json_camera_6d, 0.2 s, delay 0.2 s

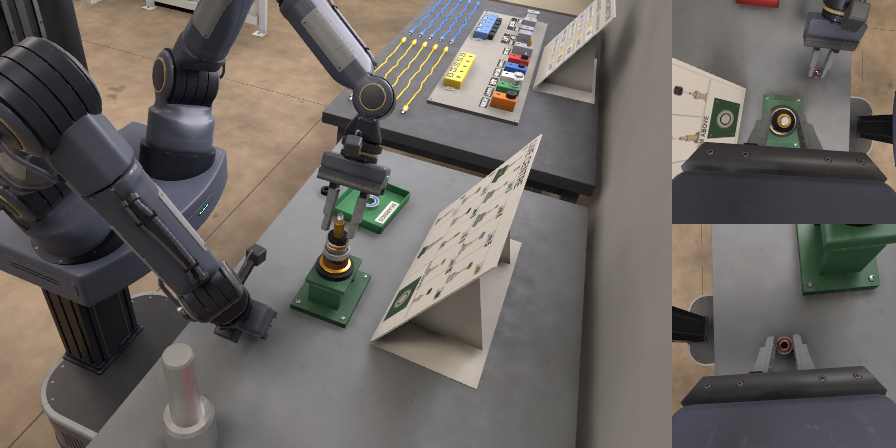R -143 174 918, 12 38 92, 92 30 -25, 26. L 6 6 910, -26 95 19, -92 -30 24, 36. Base. Camera 747, 8 -77 -64
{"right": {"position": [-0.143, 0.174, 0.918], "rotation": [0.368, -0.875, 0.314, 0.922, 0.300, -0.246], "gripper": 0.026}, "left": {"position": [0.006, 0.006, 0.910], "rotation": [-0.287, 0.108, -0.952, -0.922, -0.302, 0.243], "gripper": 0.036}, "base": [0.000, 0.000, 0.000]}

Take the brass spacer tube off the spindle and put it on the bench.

{"right": {"position": [-0.143, 0.174, 0.918], "rotation": [0.368, -0.875, 0.315, 0.922, 0.299, -0.247], "gripper": 0.044}, "left": {"position": [0.006, 0.006, 0.910], "rotation": [-0.287, 0.108, -0.952, -0.922, -0.301, 0.244], "gripper": 0.000}, "base": [0.000, 0.000, 0.000]}
